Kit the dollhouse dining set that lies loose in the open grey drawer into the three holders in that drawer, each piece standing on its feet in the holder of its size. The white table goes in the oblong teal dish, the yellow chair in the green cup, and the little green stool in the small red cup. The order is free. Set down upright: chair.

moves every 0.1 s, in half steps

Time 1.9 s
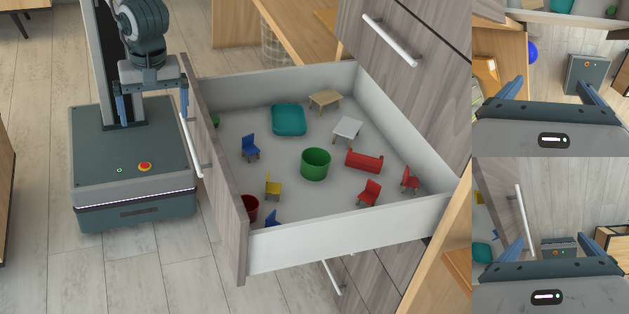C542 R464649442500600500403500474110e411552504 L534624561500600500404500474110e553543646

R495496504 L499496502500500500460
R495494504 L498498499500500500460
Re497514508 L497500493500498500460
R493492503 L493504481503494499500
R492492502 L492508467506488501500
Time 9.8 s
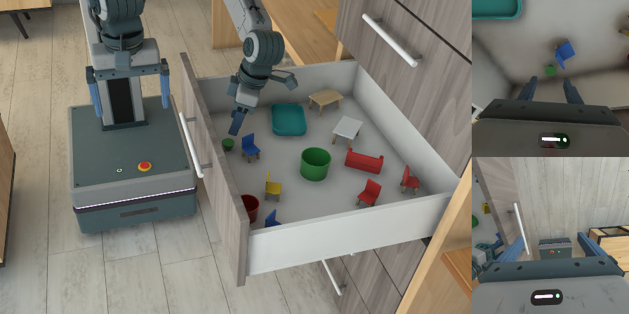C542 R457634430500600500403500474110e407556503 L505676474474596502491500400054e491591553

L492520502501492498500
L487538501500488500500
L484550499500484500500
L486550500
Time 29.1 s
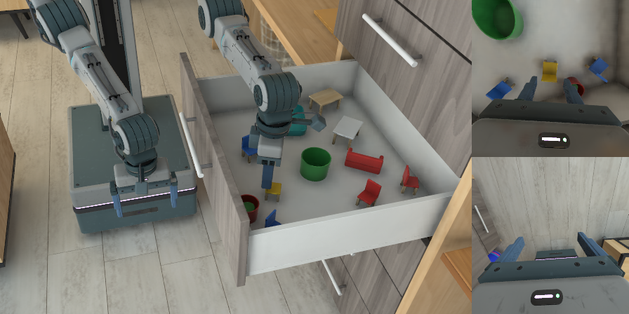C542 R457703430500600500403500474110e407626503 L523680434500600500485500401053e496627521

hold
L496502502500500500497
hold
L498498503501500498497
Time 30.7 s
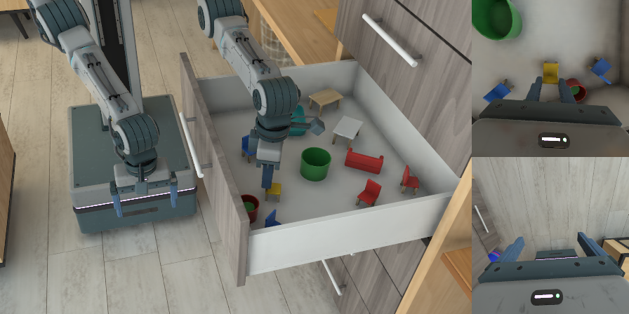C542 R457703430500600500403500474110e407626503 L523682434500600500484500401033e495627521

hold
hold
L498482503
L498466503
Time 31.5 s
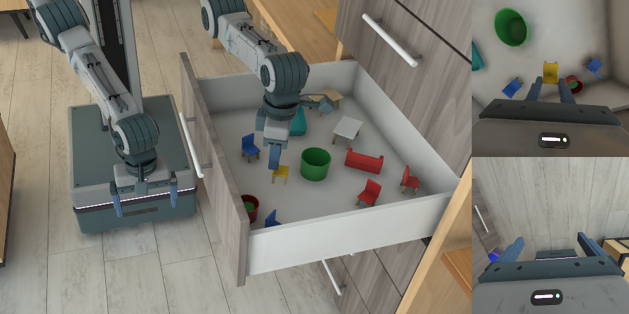C542 R457703430500600500403500474110e407626503 L528669438500600500481500402033e498628522

L589460580500510500500
L594476583500510500500
L585486575502508501500
L571488564500506500500
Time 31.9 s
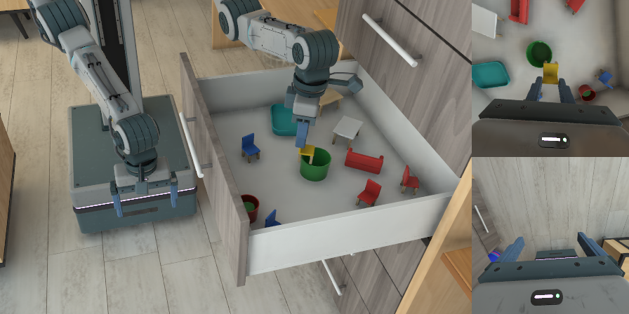C542 R457703430500600500403500474110e407626503 L543665450500600500476500403033e508634530

L550490545500504500500
L533492530
L517496518500502500500
hold
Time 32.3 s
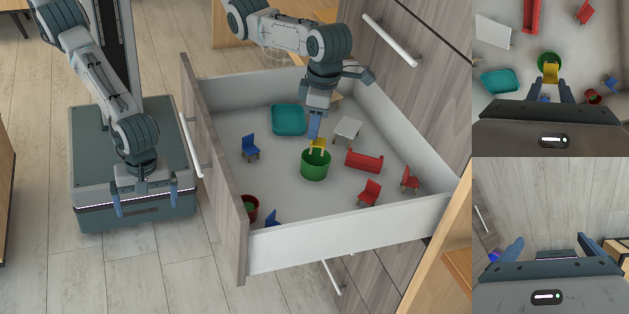C542 R457703430500600500403500474110e407626503 L549665455500600500475500403033e513635535

hold
L501496503
hold
hold
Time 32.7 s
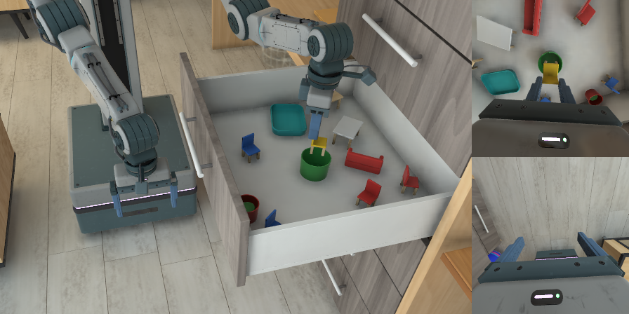C542 R457703430500600500403500474110e407626503 L549665455500600500474500403033e514635535

hold
hold
L497508501
L497524501
L496542502
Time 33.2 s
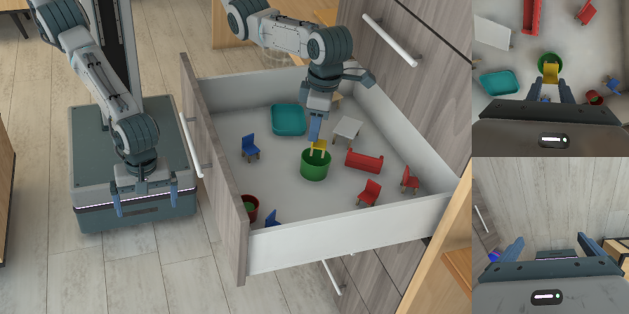C542 R457703430500600500403500474110e407626503 L549667455500600500475500403033e513635535

L498552503
L498552503
L498548503
L497540501
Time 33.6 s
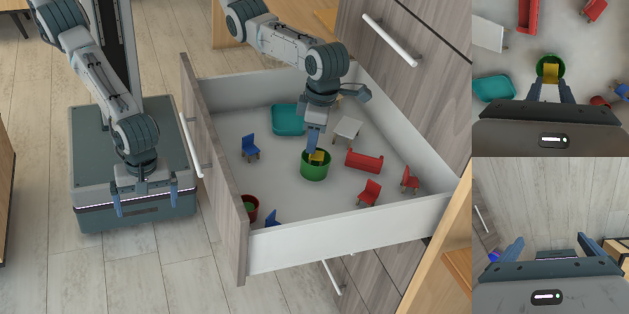C542 R457703430500600500403500474110e407626503 L549676455500600500475500403033e513638537

L497532501
L497522501
L499514502501500498515
hold
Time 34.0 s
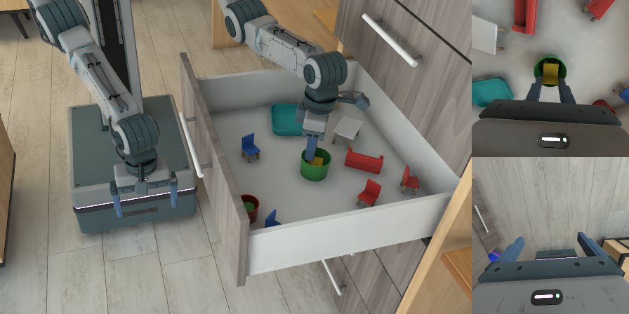C542 R457703430500600500403500474110e407626503 L549680455500600500475500403033e512639537

hold
hold
hold
hold
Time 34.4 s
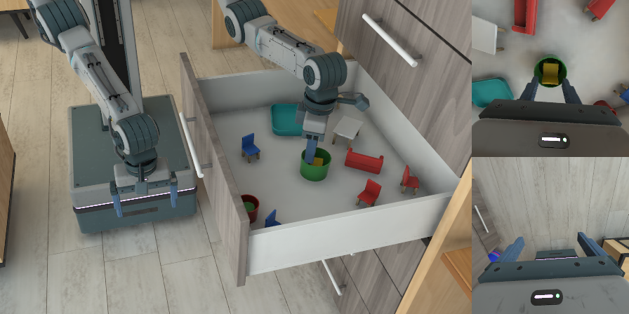C542 R457703430500600500403500474110e407626503 L549681455500600500475500403048e512639537

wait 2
L496484502
L500470504498502499500
L508458517496506488500
L522456533493510477540
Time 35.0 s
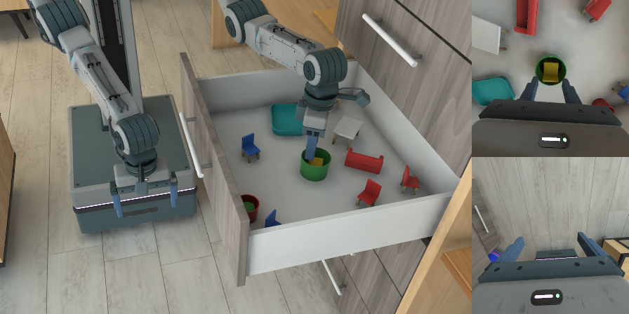C542 R457703430500600500403500474110e407626503 L550677456502600499473500404048e512639538

L533466553490512468540
L543476567488514462540
L548486577486516458540
L549492580486516458540
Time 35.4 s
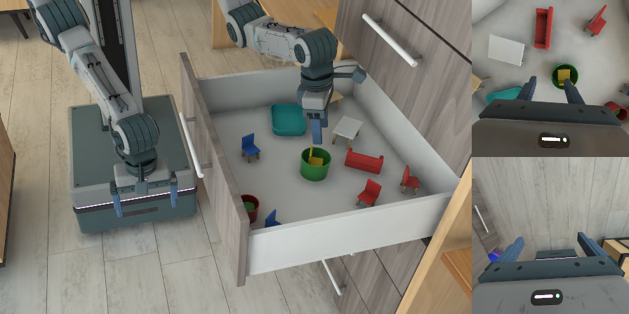C542 R457703430500600500403500474110e407626503 L556673465521597492466500406067e513649550

L548496582484516457535
L547498579483518459500
L545500575482516461500
L542500572483516463500
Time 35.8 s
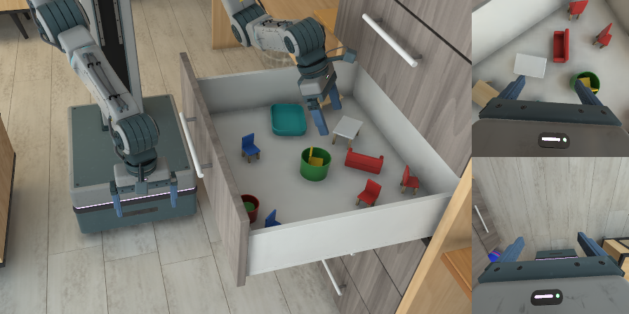C542 R457703430500600500403500474110e407626503 L565673478542589480457500410102e517658570

L534498562484514469500
L529498551486512473500
L520498536491508480500
L513498525494504487500
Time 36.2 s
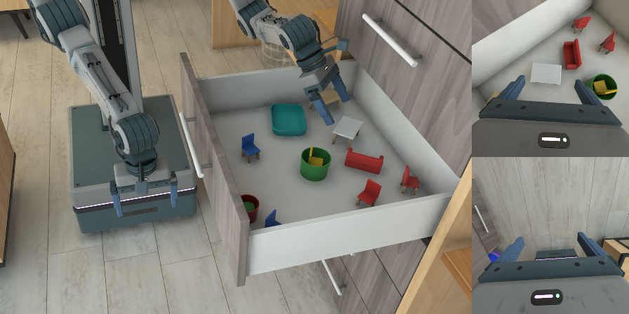C542 R457703430500600500403500474110e407626503 L570674487553579470451500413102e521661586

hold
L502496508498502496500
hold
R496496502
